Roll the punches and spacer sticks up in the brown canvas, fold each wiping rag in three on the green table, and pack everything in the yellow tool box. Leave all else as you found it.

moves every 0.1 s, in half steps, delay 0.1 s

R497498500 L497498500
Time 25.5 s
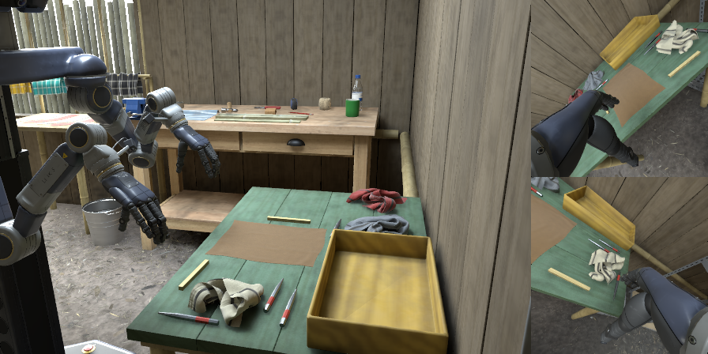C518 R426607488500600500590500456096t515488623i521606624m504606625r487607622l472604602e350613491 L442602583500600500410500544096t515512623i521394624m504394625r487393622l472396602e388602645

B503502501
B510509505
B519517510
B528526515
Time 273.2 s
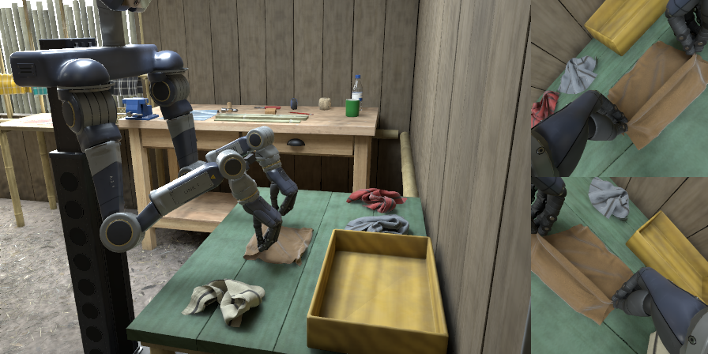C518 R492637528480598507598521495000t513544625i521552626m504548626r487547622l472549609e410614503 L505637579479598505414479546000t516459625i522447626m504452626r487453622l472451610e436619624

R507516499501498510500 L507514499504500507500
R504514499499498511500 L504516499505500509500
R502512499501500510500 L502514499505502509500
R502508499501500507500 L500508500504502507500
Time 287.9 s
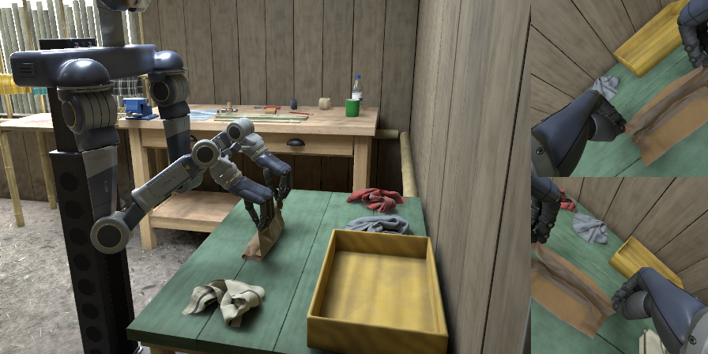C518 R490623531512599504598488486000t513540625i521550626m504550626r487547621l472549609e396620518 L503623578508599491409511539000t511458624i518449626m504452626r487453622l472451609e423621628

R467508510499500487500 L467506510495500488500
R468510509498500486500 L468510512495500488500
R468512509498500486500 L470514511494498487500
R471516509498500486500 L473518508494498487500
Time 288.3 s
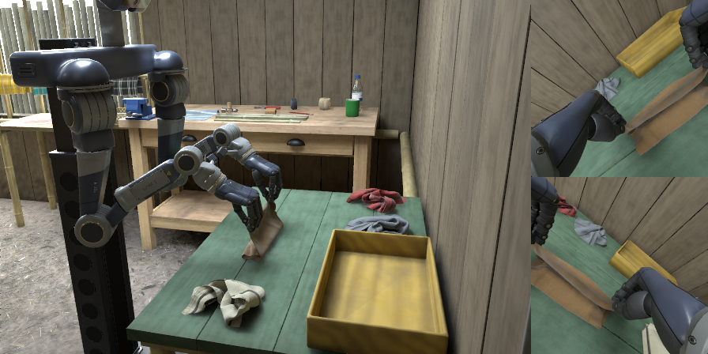C518 R484625533522597503597478486000t513540625i521550626m504550626r487547621l472549609e380620534 L497625580518598487410521538000t511459625i518450625m504452626r487453622l472451609e409620634

R474520507498502486500 L474520507494500487500
R476522505498502486500 L475522508494500487500
R478520506497500487500e442466558 L477520507495500488500
R483514504496500490500 L483514504496500490500
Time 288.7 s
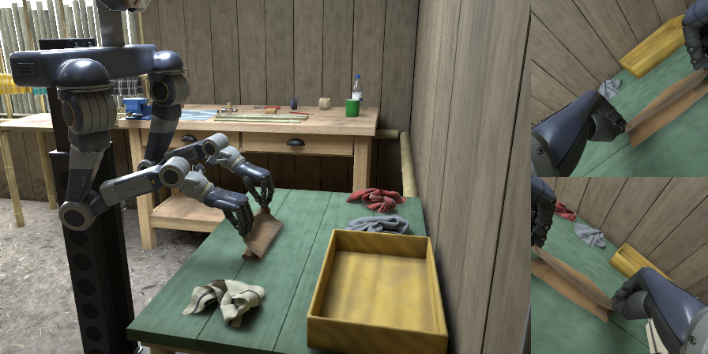C518 R480629534531595501594470486000t513540625i521550626m504549626r487547621l472549609e369616545 L493629581526595483412530537000t510459624i518450625m504452626r487453622l472451609e398617639

R489508502 L490508501
R494504500500500497500 L496504501
R499502498502500499500
hold
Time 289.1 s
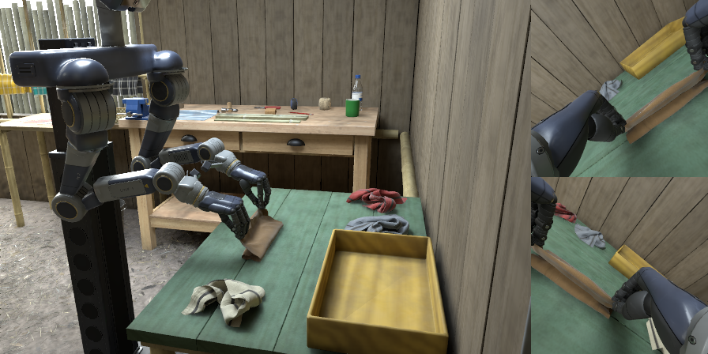C518 R478630534535594500593466486000t513540625i521550626m504549626r487547621l472549609e362612551 L491630581529594482413534536000t510459624i518450625m504451626r487453622l472451609e392615642

hold
hold
hold
hold
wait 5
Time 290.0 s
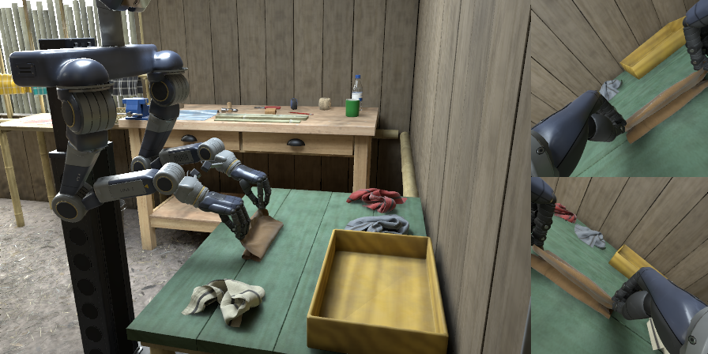C518 R478630534535594500593466486000t513540625i521550626m504549626r487547621l472549609e363612551 L491630581529594482413534536000t510459624i518450625m504451626r487453622l472451609e392615642

hold
hold
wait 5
R496500501 L497502500499500498500
R493504501499500498500 L494506502
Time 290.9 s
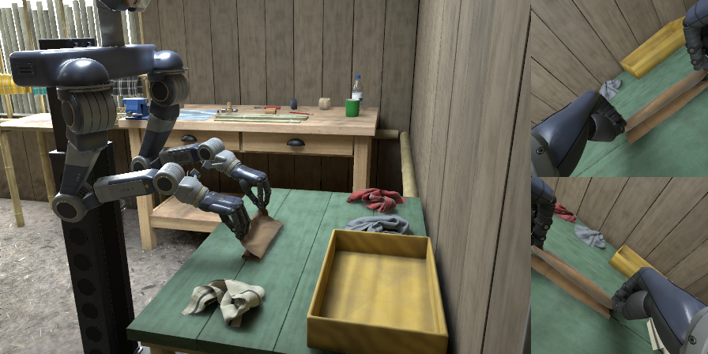C518 R478631534535594500593466486000t513540625i521550626m504549626r487547621l472549609e362611551 L491630581529594482413534536000t510458624i518451625m504451627r487453622l472451609e392615642

R490508504 L490510504500500497500
R486514505500500497500 L487512503499498496500
R484516503500500494500 L487514503
R486518505 L487516503497500497500
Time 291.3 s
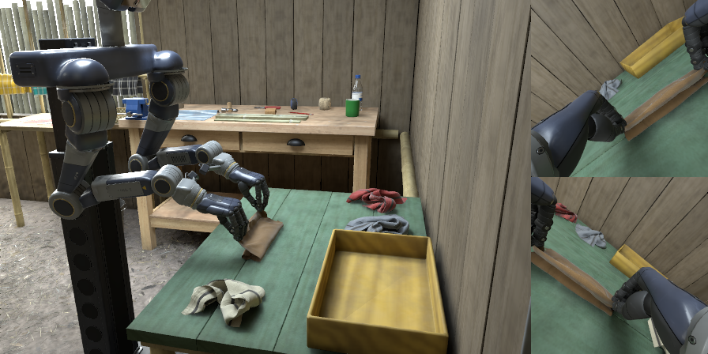C518 R476632535536593500592465486000t513540625i521550626m504549626r487547621l472549609e359610553 L490633582531593481414536536000t510458624i518451625m504451627r487453622l472451609e388613643

R488518505 L489518502
R491520502 L491520502
R494520500 L496522501
R497522500 L498522501
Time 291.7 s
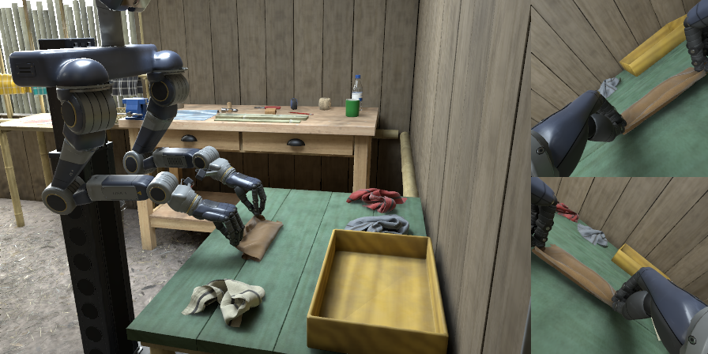C518 R474636536537593500592463486000t513540625i521550626m504549626r487547621l472549609e355607554 L487637582532593480414537535000t510458624i518451625m504451627r487453622l472451609e385611645

R500522500 L500520500
R503518500 L503516500
R504514499 L504514499
hold
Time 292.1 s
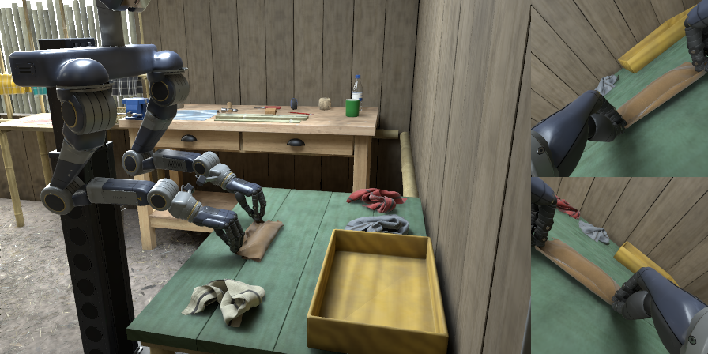C518 R474641536537593500592463486000t513540625i521550626m504549626r487547621l472549609e355607553 L488641582532593480414537535000t510458624i518451625m504451627r487453622l472451609e384611645

R502502499 L502502499
hold
hold
R497500500
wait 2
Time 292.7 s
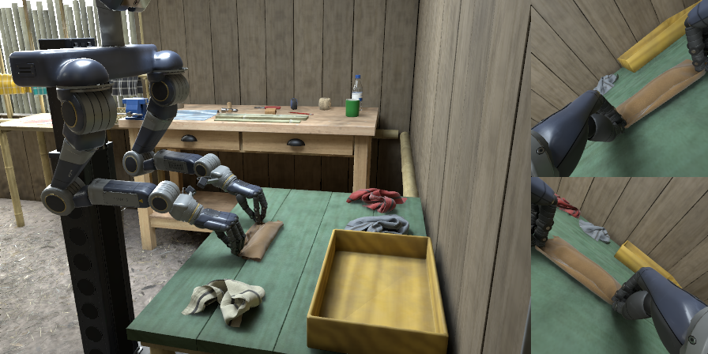C518 R474642536537593500592463486000t513540625i521550626m504549626r487547621l472549609e355607553 L488642582532593480414537535000t510458624i518451625m504451627r487453622l472451609e385611644

hold
R502500499500500503500 L500500500501500502500
R504500499501500510500 L503502500505500509500
R507500499503500516500 L506502498507500515500
R507502499503498519500 L507500496509502519500
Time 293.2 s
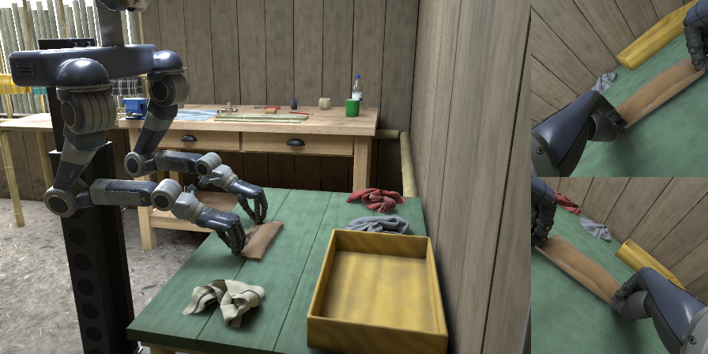C518 R475642535533594501594468486000t513540625i521550626m504549626r487547621l472549609e357608553 L489643582528594482413533536000t510458624i518451625m504451627r487453622l472451609e386612644

R507504499503498519500 L506500495507502518500
R504502499501500513500 L503500497505500512500
R500500500500500506500 L499502498502500506500
R498498501
